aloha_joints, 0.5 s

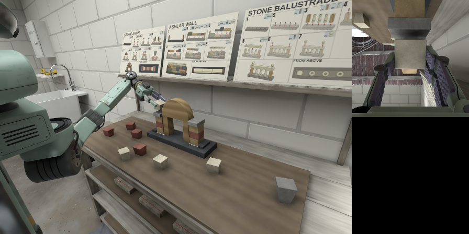R joints -55 83 52 59 -126 -108 68, 777 129 223, -1 -87 -50, 100 -1 0, 49. Torso joints 602. Base. Camera 136 -551 498, 70 61 -37, 63 -77 -7
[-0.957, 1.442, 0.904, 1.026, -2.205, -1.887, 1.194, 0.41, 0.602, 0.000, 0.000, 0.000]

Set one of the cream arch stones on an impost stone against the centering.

[-0.969, 1.406, 0.908, 1.092, -2.187, -1.856, 1.179, 0.36, 0.602, 0.000, 0.000, 0.000]
